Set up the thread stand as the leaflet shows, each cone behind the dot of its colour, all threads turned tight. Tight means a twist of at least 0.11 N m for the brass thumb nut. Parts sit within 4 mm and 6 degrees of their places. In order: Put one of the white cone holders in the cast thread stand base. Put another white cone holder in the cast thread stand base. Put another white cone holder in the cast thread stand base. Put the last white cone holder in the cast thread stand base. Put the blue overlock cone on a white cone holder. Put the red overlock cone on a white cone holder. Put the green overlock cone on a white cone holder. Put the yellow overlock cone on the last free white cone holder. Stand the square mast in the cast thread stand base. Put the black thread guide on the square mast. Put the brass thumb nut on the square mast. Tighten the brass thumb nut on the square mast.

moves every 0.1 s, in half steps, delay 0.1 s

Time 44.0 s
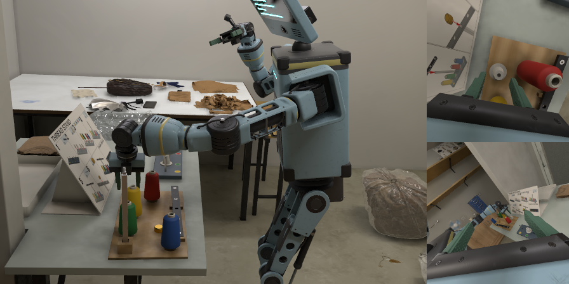C520 R511555744448513416426542553110e572616803 L437666589498597522600500509052e513605565

hold
hold
L498520506
L499540510
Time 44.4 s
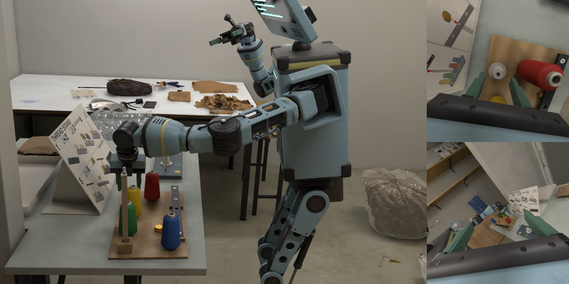C520 R511555744448513416426542553110e572616803 L437666589498597523600500509052e514606563

L500546513498502499500
L499538510
L498522508
hold
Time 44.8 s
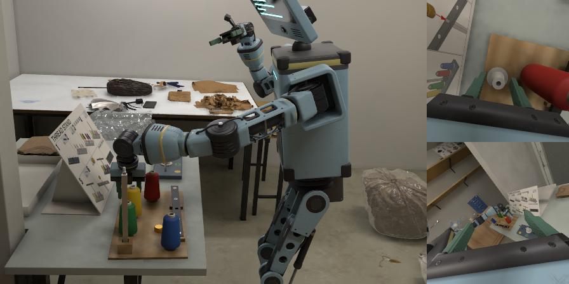C520 R511555744448513416426542553110e572616803 L437675592498598522600500508052e513609567

hold
L500500500500500500460
L500500500500500500460
L500500500500500500460
